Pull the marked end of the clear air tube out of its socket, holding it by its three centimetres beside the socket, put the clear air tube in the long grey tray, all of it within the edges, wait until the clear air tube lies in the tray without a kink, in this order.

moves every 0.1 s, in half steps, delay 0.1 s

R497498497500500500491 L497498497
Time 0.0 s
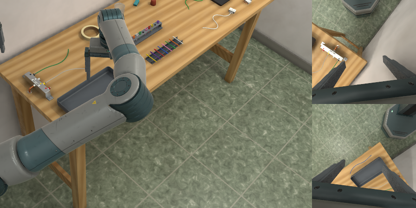C550 R493773499500600500400500496128e509697415 L369797546500600500400500496128e317761486

R512506481506502500500
R535520455513506499487
R545530440517510501500
R540532442516510499500
R531528453513508499500e547588441
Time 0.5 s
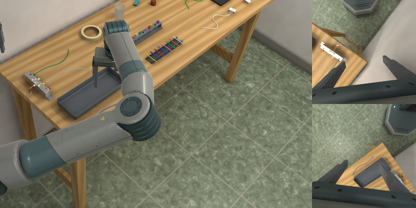C550 R499777492500600507400500500109e516704406 L369796546500600500400500496128e317761487

R526526460510508499500e539588451
R523526463508508500491e532578452
R522530464510510499500e520548447
R516534464511512501500e507512442
R512540465513514502500e496478439
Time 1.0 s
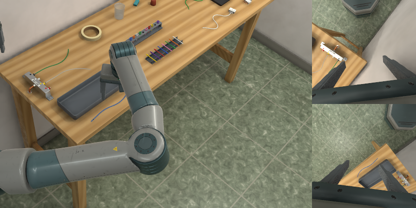C550 R505784485500599516400499507100e524722392 L369797546500600500400500496128e317761487

R509542465513514502491e487456441
R488552484514520504500e492472467
R457564509514526506491e501504504
R435564532511526506500e514542542
R428550546505520506500e519570566
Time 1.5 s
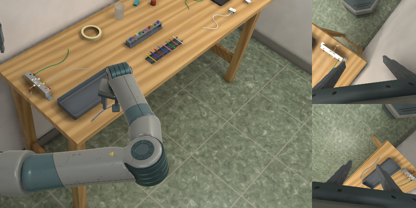C550 R502795482501597526402495521082e523717382 L369796546500600500400500496128e317760486

R430536550504516504490e520596579
R440524544501514504500e516592572
R453516532e507560558
R466508522501508501500e496506544
R468506521501506501500e488464540
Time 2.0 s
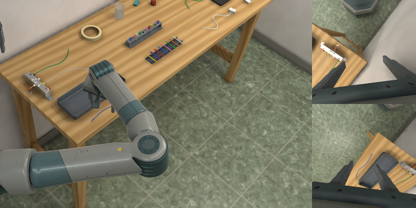C550 R489803492501596527406492532072e526732396 L369797546500600500400500496128e317761487

R469504523501506501500e481440542
R468506524500504503500e475432547 L497498497
R468508524500504503491e471434551
R453510535498506504500e455416573
R434514552497510503500e437410606
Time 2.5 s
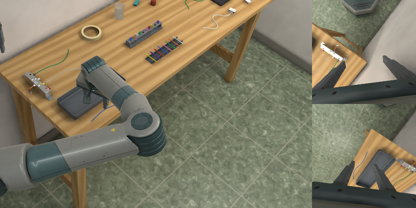C550 R483805497502596527407492536063e522720405 L369797546500600500400500496128e317761486

R415518570496512504491e420418635
R403524580494514505500
R397524586493514507490
R397524586491516505500
R397522586491516505491
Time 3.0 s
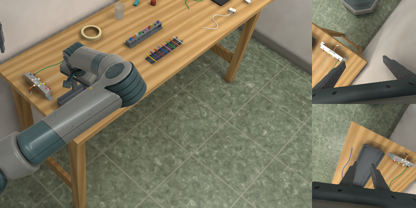C550 R465810514502598521412491546044e506704432 L369797546500600500400500496128e317761486

R397522586490516504500
R398522584488516505491
R400524586487516504500
R403524583487516504500e410560606
R404526579487518504500e420580597
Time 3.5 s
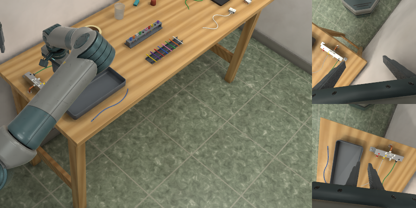C550 R443816533501599511418495557026e483704460 L369797546500600500400500496128e317761486

R420524564487516504500e445596579
R450516540491512502500e468574551
hold
hold
R497496497
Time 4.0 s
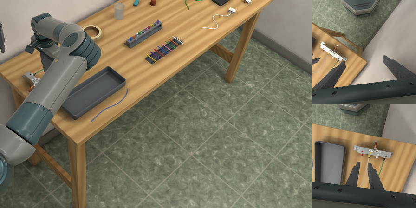C550 R431820544500600503424498565026e472718474 L369797546500600500400500496128e317761486

hold
hold
hold
hold
hold
R499494496
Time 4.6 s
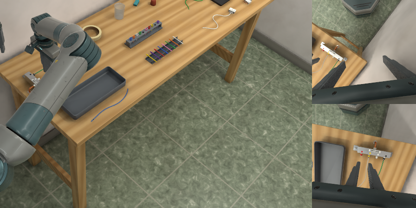C550 R430820544500600504424498565026e472718474 L369797546500600500400500496128e317761486

R497494494
L497498497
hold
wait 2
R499496499 L497502497
Re497512503 L497508497e504508499
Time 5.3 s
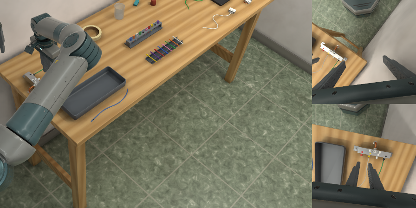C550 R430820543500600504424498565026e472718474 L369797546500600500400500496128e317761486

Re497516500 L497516497e506516500
Re497520500 L499522496e506522500
Re497522497 L499528496e506526500
R497496497e497524497 L499532496e506532500
Re496528496 L497538497e506538500
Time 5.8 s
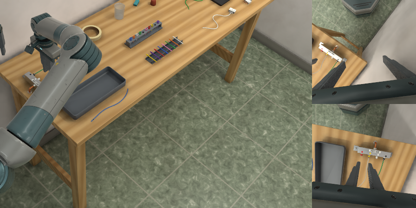C550 R430820543500600504424498565026e472720473 L369801546500600500400500496128e317765486

Re496530496 L497542497e506542500
Re496532496 L497546497e506546500
Re496532496 L497550497e504548499
Re496532496 L497552497e504548499
Re494532497 L497550497e504548499
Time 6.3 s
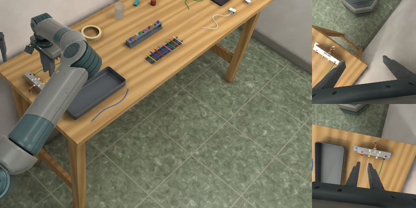C550 R430819543500600504424497565026e473725471 L369811546500600500400500496128e317775486

Re493532495 L497550497e504546499
Re493534495 L500548497e504546499
Re493536495 L500544497e506544500
Re492536497 L499538499e506542500
Re493532498 L497534497e506536500
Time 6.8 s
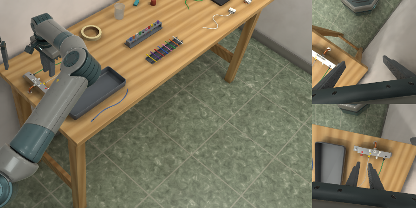C550 R430820543500600504424497565026e473731469 L369822546500600500400500496128e317786486

Re493526501 L497528497e504530499
Re494522503 L497522497e504522499
R499500499 L497516497
L499510496
hold
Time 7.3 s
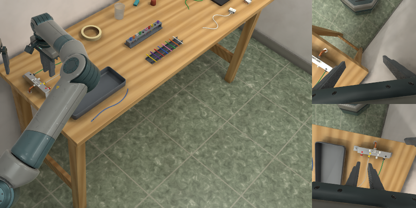C550 R430819543500600504424498565026e472736468 L369828546500600500400500496128e317792486

hold
hold
R497498497503500500500
R494500503510502505500
R488504508518504511500
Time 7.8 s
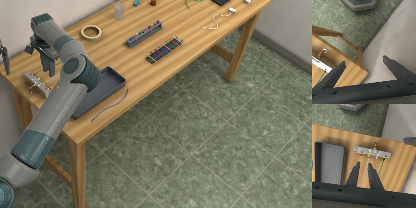C550 R430820543500600505424497565026e472736468 L369829546500600500400500496128e317793486

R485508511522506515500
R484508515525506518500
R484508515526506520500
R484506515525504518500
R488504508516502512500
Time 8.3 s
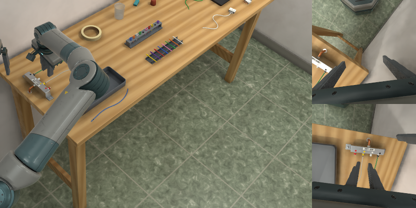C550 R428822547489597522428477566026e480737463 L369829546500600500400500496128e317793486

R491500502508502506500
hold
hold
hold
R499522499 L499498499
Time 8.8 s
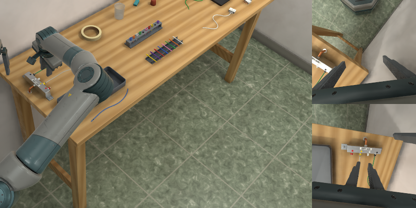C550 R426822548485595527430471565026e483738461 L369829546500600500400500496128e317793486

R499546499
R499566499
R499568499
R499556499
R497544497e502532511
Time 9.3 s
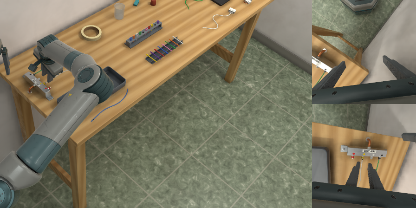C550 R426833548485595527430471565026e483741463 L369829546500600500400500496128e317793486

R499528496503500500500e502526509
R499518496e500516506
R499508499e497510506
hold
hold
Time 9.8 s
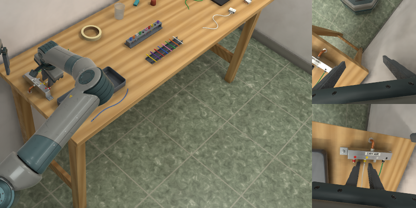C550 R426839548485595528430470565026e484745464 L369829546500600500400500496128e317793486

R499498499500500500474
hold
hold
hold
R500498500
R503498503
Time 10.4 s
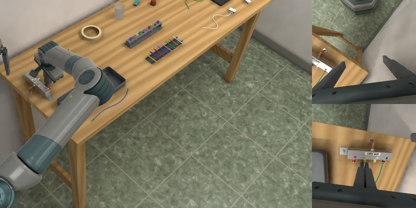C550 R426839548485595528430470565002e484745464 L369829546500600500400500496128e317793486

R507498507
R513498515
R517498519
R522498524
R517484519
